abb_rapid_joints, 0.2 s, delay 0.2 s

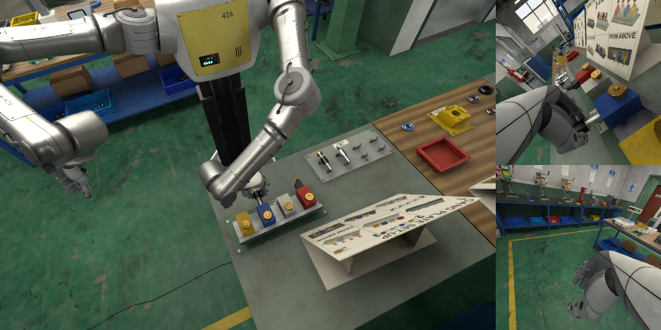R joints 92 93 -97 114 -101 106 -1, 455 -512 328, 31 -22 -93, -72 -70 -7, 33, tips 15 26 134, 26 75 135, 7 75 135, -11 43 71. L joints 85 3 -103 60 -93 100 -12, 520 -36 73, 1 7 -100, 4 -100 -7, 20, tips 16 -33 134, 26 -69 135, 6 -69 135, -11 -46 60. Torso joints 837. Base. Camera 904 -131 880, -54 11 -84, 33 94 -9
T_ROB_R: MoveAbsJ [92.3,93.4,-97.4,113.7,-101.2,105.7,-1.1], vmax, fine, tool0;
T_ROB_R: g_MoveTo 32.8;
T_ROB_R: Set_thumb [14.5,26.0,134.0];
T_ROB_R: Set_index [25.6,75.0,135.4];
T_ROB_R: Set_middle [6.6,75.0,135.5];
T_ROB_R: Set_ring [-10.8,43.3,71.0];
T_ROB_L: MoveAbsJ [84.9,2.8,-103.4,60.4,-93.3,100.0,-12.1], vmax, fine, tool0;
T_ROB_L: g_MoveTo 19.7;
T_ROB_L: Set_thumb [15.7,-33.0,134.0];
T_ROB_L: Set_index [25.7,-68.5,135.2];
T_ROB_L: Set_middle [6.4,-69.3,134.9];
T_ROB_L: Set_ring [-10.7,-46.4,60.0];
Set_torso [836.6];
Set_base [0.0,0.0,0.0];

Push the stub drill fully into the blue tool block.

T_ROB_R: g_MoveTo 33.1;
T_ROB_R: Set_thumb [14.5,25.9,134.3];
T_ROB_R: Set_middle [6.5,74.8,135.5];
T_ROB_R: Set_ring [-10.5,43.2,71.0];
T_ROB_L: MoveAbsJ [85.0,2.8,-103.4,60.0,-93.3,100.0,-12.5], vmax, fine, tool0;
T_ROB_L: g_MoveTo 5.2;
T_ROB_L: Set_thumb [14.7,-60.0,124.0];
T_ROB_L: Set_index [23.5,-53.7,130.2];
T_ROB_L: Set_middle [5.7,-57.4,129.7];
T_ROB_L: Set_ring [-10.7,-45.5,60.6];
Set_base [0.2,0.1,0.0];
